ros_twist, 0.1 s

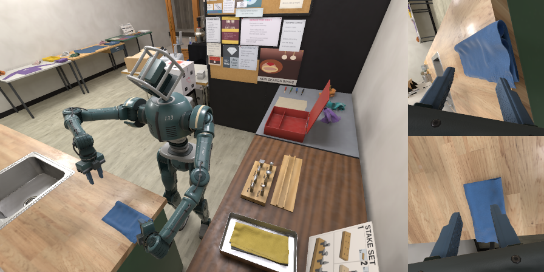R 458 -195 298, 16 -2 -99, -98 13 -17, 40. L 544 86 154, -38 -77 -51, 50 29 -82, 58. Base. Camera 847 564 1005, -73 -32 -61, -35 93 -7

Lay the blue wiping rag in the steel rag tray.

right_twist: {linear: {x: -0.003, y: 0.001, z: 0.013}, angular: {x: 0.00, y: 0.00, z: 0.00}}
right_gripper: {position: 0.040}
left_twist: {linear: {x: -0.017, y: 0.006, z: 0.001}, angular: {x: -0.26, y: 0.37, z: 0.38}}
left_gripper: {position: 0.058}
cmd_vel: {linear: {x: 0.000, y: 0.000}, angular: {z: 0.00}}
